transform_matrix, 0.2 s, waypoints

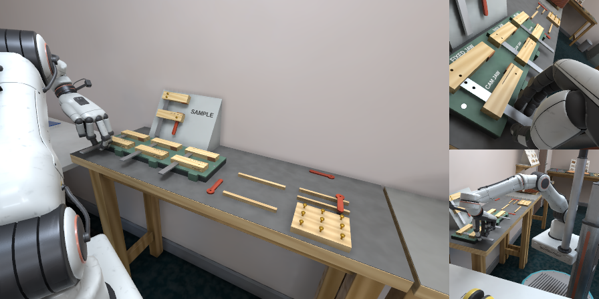R 294 534 36, 2 -2 -100, 36 -93 3, 25, tips 22 43 175, 34 90 178, 9 89 178, -14 61 79, -31 60 72. Base. Camera 95 -330 392, 65 63 -42, 72 -69 6
matrix: 0.932 0.362 0.020 0.294 0.362 -0.932 -0.024 0.534 0.010 0.030 -1.000 0.036; gripper: 0.025; thumb: 0.022 0.043 0.175; index: 0.034 0.090 0.178; middle: 0.009 0.089 0.178; ring: -0.014 0.061 0.079; little: -0.031 0.060 0.072
base: 0.000 0.000 0.000

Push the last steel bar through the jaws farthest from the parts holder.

matrix: 0.932 0.362 0.020 0.275 0.363 -0.932 -0.024 0.526 0.010 0.030 -1.000 0.036; gripper: 0.023; thumb: 0.022 0.044 0.176; middle: 0.009 0.088 0.178; ring: -0.013 0.059 0.085; little: -0.031 0.058 0.077
base: 0.000 0.000 0.001
